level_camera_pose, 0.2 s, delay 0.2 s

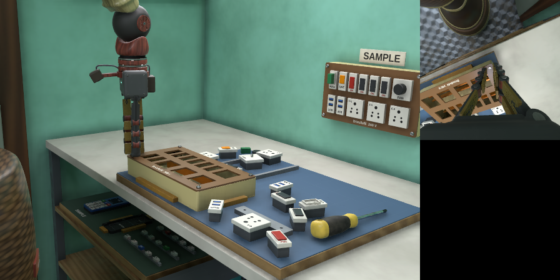R -167 296 1075, 1 100 1, -28 -1 96, 15. Camera 380, 1 25 97, 100 -2 0
R458574519501600501472499596015

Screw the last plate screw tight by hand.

R457574520500600501406500534015
